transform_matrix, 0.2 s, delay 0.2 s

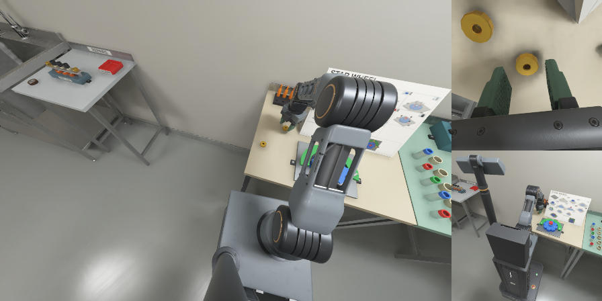R 550 -16 42, 0 0 -100, -73 -69 0, 45. Base. Head 12 60. Camera 5 180 638, 49 10 -87, 21 -98 0
matrix: 0.688 -0.726 -0.004 0.550 -0.726 -0.688 0.001 -0.016 -0.003 0.002 -1.000 0.042; gripper: 0.045
base: 0.000 0.000 0.000
head: 0.210 1.049

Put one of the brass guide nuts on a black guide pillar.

matrix: 0.686 -0.727 -0.003 0.551 -0.727 -0.686 0.001 -0.018 -0.003 0.001 -1.000 0.027
